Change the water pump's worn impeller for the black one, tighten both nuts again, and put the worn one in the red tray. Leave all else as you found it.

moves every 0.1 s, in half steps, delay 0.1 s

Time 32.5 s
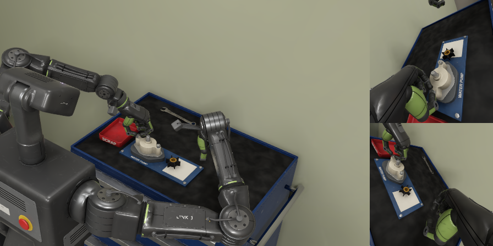C536 R530753554500600500503500600009t517530606i518564608m506543574r490540566l479539560e545734461 L476774598500600500401500484002t518466606i518442608m507457571r490460563l479461557e378708600

L494500499502424501500i501507497m500500497r500499497l500499498
L494502499502420501500t501494497i501508496m500500497l500499498
L492502498502406501500m500500497r500499497l500499498
L492502498500390500500m500500497l500499498e584486476
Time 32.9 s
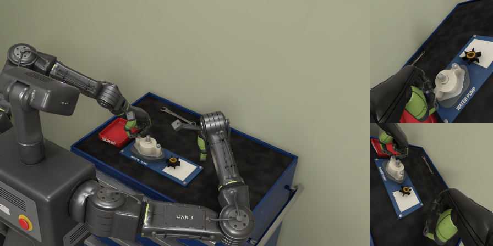C536 R530753554500600500503500600009t517530606i518564608m506543574r490540566l479539560e545734461 L476773597500600500426500432002t518466606i518442608m507457567r490459560l478460555e384703598

L492502498500384500500t500495498i501507496m500500497r500499497l500499498e598488467
L492502498501384503500m500499498l500499498e602500463
L493500496501382503500t500496498i501507497m500499498r500499498l500499498e601514462
L493500496501388503500i501505498l500500499e589524462
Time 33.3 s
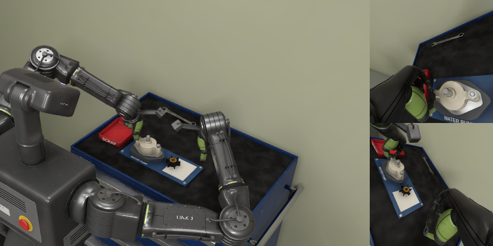C536 R530753554500600500503500600009t517530606i518564608m506543574r490540566l479539560e545734461 L476773597501600500504500400002t518466606i518442608m507456564r490458557l478458552e403700592

L493500496500428500500t500499499i500502499m500501500r499500500e556518475
L495500497500480500500t500501500i500499500m500501501r500500501l500501501
L494500499500542500500t500503501i500497500
L496500500500590500500t500505500i500496500l500500501
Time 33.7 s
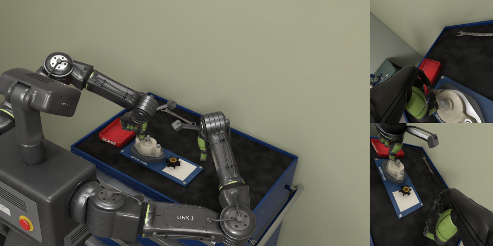C536 R530753554500600500503500600009t517530606i518564608m506543574r490540566l479539560e545734461 L476774597500600500540500408002t518466606i518442608m507457564r490458557l478459552e414703587

L497498501500612500500e419486535
L499498502498616499500t499501500i499497500m500500504r500500502l500500502
L500498500498616499500m500500506e404506534
L500498500498614499500m500500506r500503504l501502504
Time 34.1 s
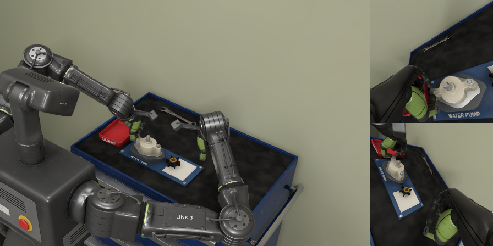C536 R530753554500600500503500600009t517530606i518564608m506543574r490540566l479539560e545734461 L475774597500600499460499408008t518470606i518438608m507457566r490458559l478459553e397701594

L500496500501602498500m500500506r500503504l501501503e428510517
L500498500499584497500r500502504
L500496500499574497500t500498500i500503500m499500503r500499504l501501503e467512508
L500496500499570497500t500495500i501505500
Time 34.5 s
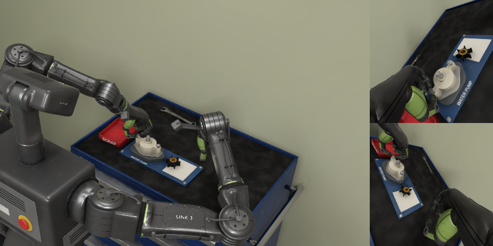C536 R530753554500600500503500600009t517530606i518564608m506543574r490540566l479539560e545734461 L476774597499600500409499458008t517470606i518437608m507457573r490461563l478460557e381703598

L500496500499568497500
L500498500501566498500l500500501e492564516
L498498499501560498500t500499500e499574515
L498498499500534500500t500499498i500504498m500499500
